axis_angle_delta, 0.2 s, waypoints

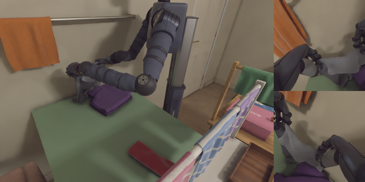R 479 46 1023, 45 0 -89, 78 -50 39, 1, tips 17 44 121, 20 60 126, 3 59 125, -13 52 122, -28 54 109. L 566 162 1052, 27 -46 -85, -67 54 -50, 0, tips 16 -45 121, 21 -61 125, 4 -60 125, -12 -54 121, -28 -57 109. Base. Camera 237 974 1441, -4 -85 -53, -100 3 3

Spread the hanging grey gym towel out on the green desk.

right position: 0.7 -0.2 4.8; rotation: -0.52 -0.71 0.47 10.3; gripper: 0.0; thumb: 0.1 1.8 -0.9; index: 0.0 -1.8 -0.7; middle: 0.1 -0.7 -0.4; ring: 0.0 0.1 0.0; little: 0.0 0.1 0.0
left position: -0.3 1.6 2.0; rotation: -0.41 -0.13 0.90 5.2; gripper: 0.0; thumb: 0.2 -1.7 -0.8; index: -0.1 1.6 -0.6; middle: 0.1 0.8 -0.3; ring: 0.0 -0.1 0.0
base: 0.0 0.0 -0.1
